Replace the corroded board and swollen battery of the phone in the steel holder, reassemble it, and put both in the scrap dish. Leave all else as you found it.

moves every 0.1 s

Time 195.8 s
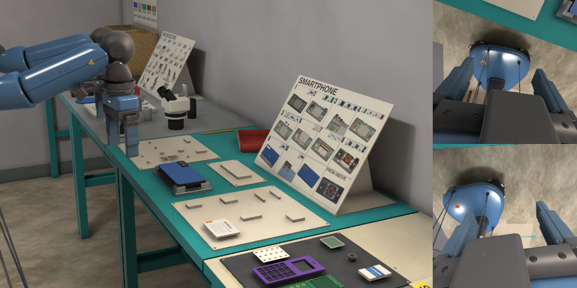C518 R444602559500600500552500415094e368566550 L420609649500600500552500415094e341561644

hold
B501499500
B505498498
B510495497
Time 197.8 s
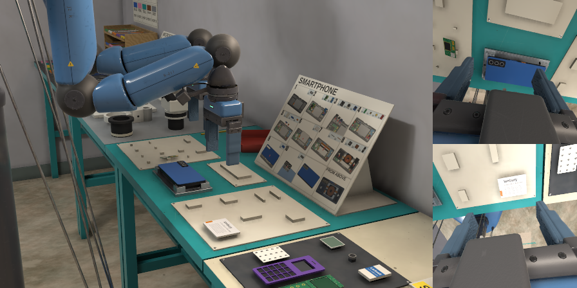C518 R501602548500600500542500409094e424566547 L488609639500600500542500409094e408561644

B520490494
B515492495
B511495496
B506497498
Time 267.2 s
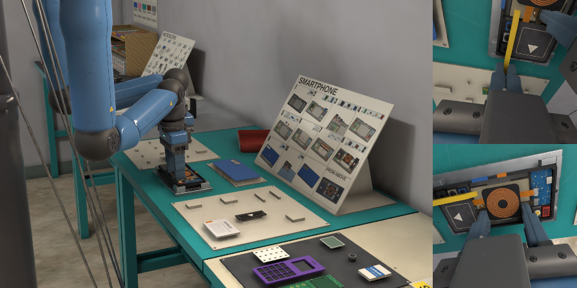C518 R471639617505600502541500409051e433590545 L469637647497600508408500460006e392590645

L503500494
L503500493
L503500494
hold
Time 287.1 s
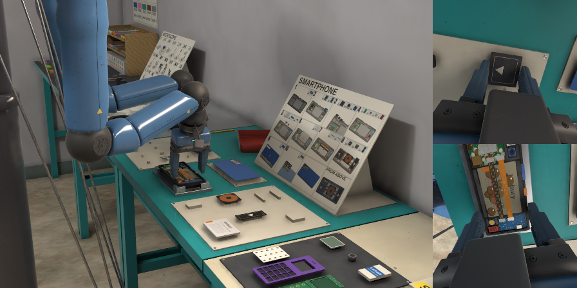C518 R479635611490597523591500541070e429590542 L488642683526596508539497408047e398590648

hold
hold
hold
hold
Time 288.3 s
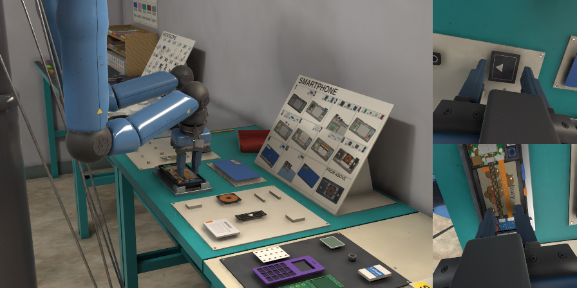C518 R479635611490597523591500541031e429590542 L488639683526596508539497408055e399590648

L499495498500502499515
L499491493500505499500
L497491481501513498500
L496492470502521496500
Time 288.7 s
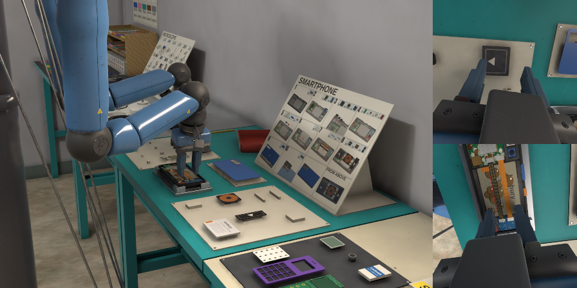C518 R479635611490597523591500541031e429590542 L487636677529595505526497403060e396590647

L494495463501526494500
L494498460500528494500
L494499459500529494500
L493499459500529494500
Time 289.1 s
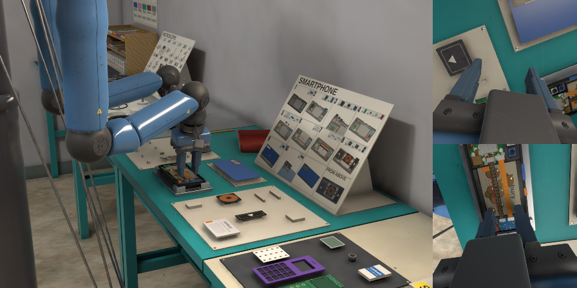C518 R479635611490597523591500541031e429590542 L484635659537592492483498402070e387590644

L493499459499529494500
L493499458497529494500
L492499458497529494500
L491499459497529494500
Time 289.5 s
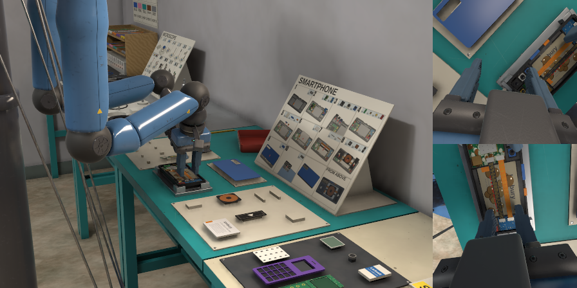C518 R479635611490597523591500541031e429590542 L481634641537589472442499419070e381590643

L491499458496529495500
L491499459495529496500
L491500461495527496500
L491501464495524497500
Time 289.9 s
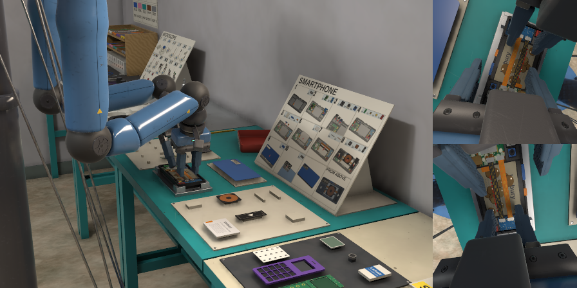C518 R479635611490597523591500541031e429590542 L477634623527584453413500450070e381590644

L494503475497516498500
L497505487498507499500
L498506495499502500500
L499507499
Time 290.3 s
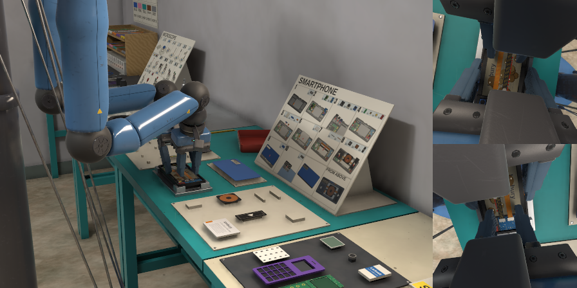C518 R479635611490597523591500541031e429590542 L476636617523582448408500460070e382590644

L500509500
L500510500
L500511500
hold
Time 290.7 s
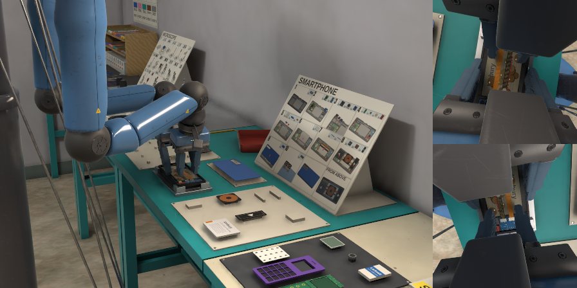C518 R479635611490597523591499541031e429590542 L476637618523582447408500460070e383590644

hold
R502503500
R502505500
R502507500499501501500
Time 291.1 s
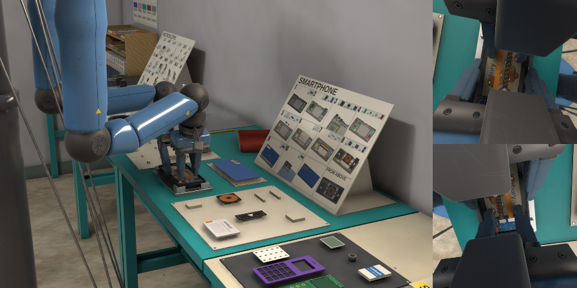C518 R479637611490597523591500541031e429590542 L476637618523582447408500460070e382590644

R502508500
R502506500500500500500
R501504500
R501503500
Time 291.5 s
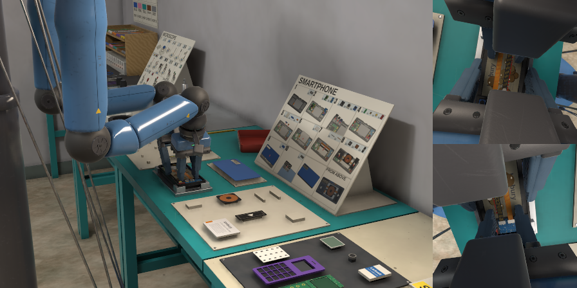C518 R479639611490597523592500540031e429590542 L476637618523582447408500460070e383590644

hold
hold
R501503500500500500490
hold
hold
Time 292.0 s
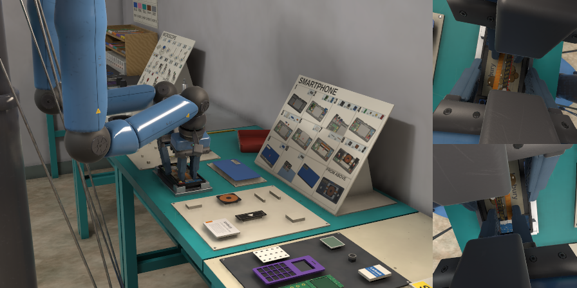C518 R479639611490597522592501540022e429590542 L476637618523582447408501460070e383590644

hold
hold
L500511500
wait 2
R503503501500500500494
R503504501
R503503501
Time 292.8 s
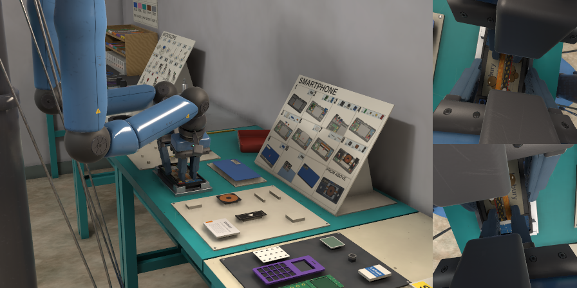C518 R479639611490597522592500540022e429590542 L476637618523582447408500460070e383590644

R503502501
R503503501
hold
R503501501500500500505
R503498501
R503496501
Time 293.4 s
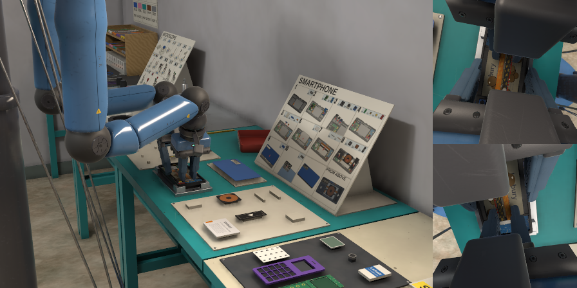C518 R479638611490597522591501540021e429590542 L476637618523582447408500460070e383590644

R502495500
R502496500
R501498500
hold
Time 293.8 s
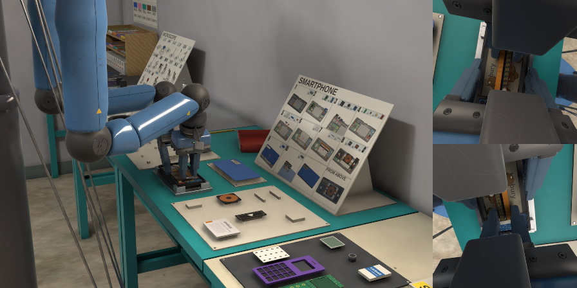C518 R479637611490597522592500540021e429590542 L476637618523582447408500460070e382590644

R501500500
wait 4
R502501501
R503501501
hold
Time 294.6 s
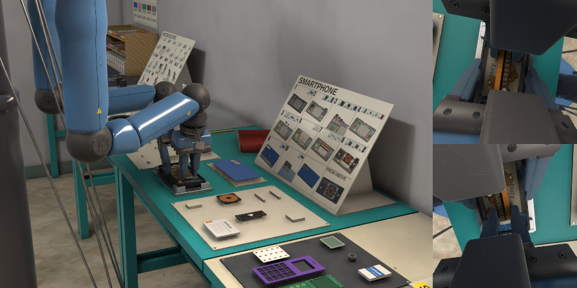C518 R479637611490597522592500540021e429590542 L476637618523582447408500460070e382590644

hold
hold
R501500500500500500508 L500501500
R501499500 L500492501502498502500
R501497500 L500491506506488504500
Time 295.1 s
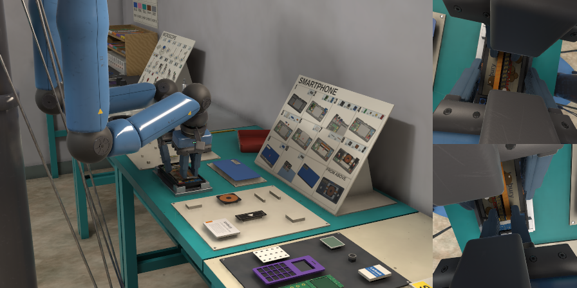C518 R480637611490597522592500540021e429590542 L476635618523583449409499459070e382590644

R500496500 L497496512511478506500
R499496500 L493498518513473508500
R500497500 L491497523513472510500
R506497501 L489499525511472512500
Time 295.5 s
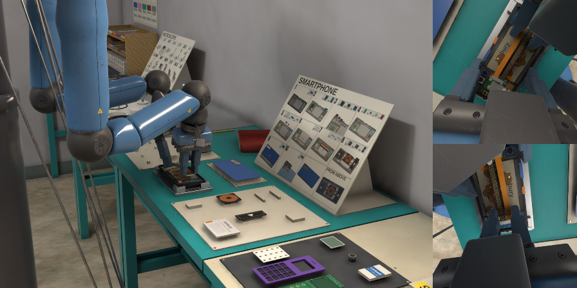C518 R480635611490597522592500540021e430590542 L472633626526594477434500424070e378590645

R514497503 L489500524510472513500
R528499506 L489500524508472514500
R540502508 L488500523507473514500
R540513507499500499500 L487499522505474514500
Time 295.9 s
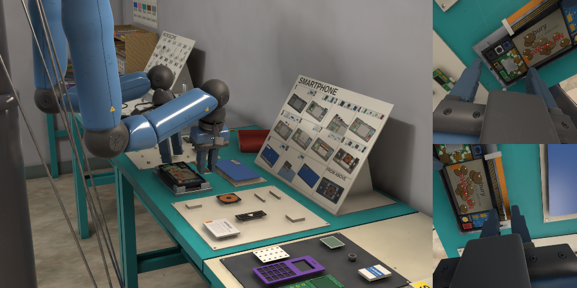C518 R491635614489597522591501540021e437590549 L468633636513599495467500406070e381590645

R532524505 L488498519504477513500
R519524503499501499500 L491498514502485509500
R507518501 L495498508501493504500
R500511500 L497499504500498502500
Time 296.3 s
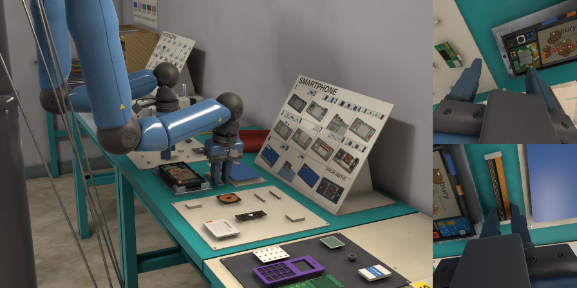C518 R501644615490597521592501540021e443590554 L464632642500600500491500400070e385590645

R498506500
L500500500500500500500
hold
hold
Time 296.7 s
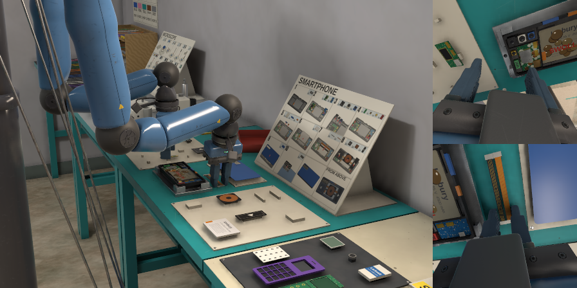C518 R500645615491597521592500540021e443590554 L464632642500600500491500400070e386590645

R500500500500500500500
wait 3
R500500500500500500510 L499500500500500500514
R500500500500500500507
L500500500
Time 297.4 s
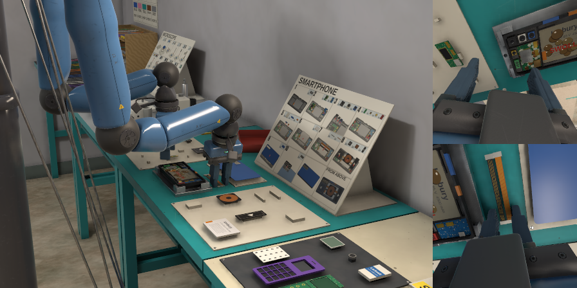C518 R500645615491597521592500540031e443590554 L463632642500600500491500400084e385590645

hold
hold
R500497500
R499494500
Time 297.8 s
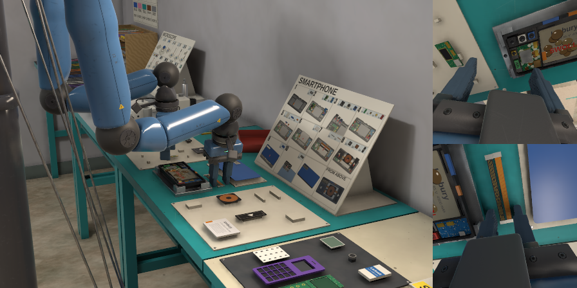C518 R501644615491597521592500540028e443590554 L463632642500600500491500400084e385590645

R499486500500500501500
R499478500
R500482500
R500493500
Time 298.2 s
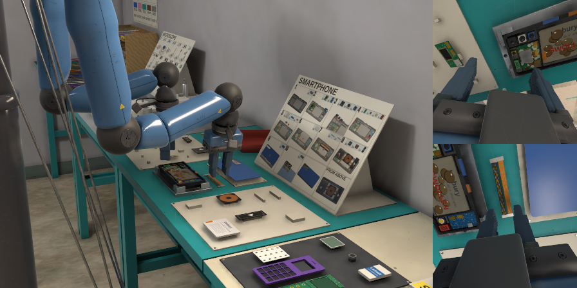C518 R500637615490597521592501540028e443590554 L463632642500600500491500400084e385590645

hold
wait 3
R499499500
hold
hold
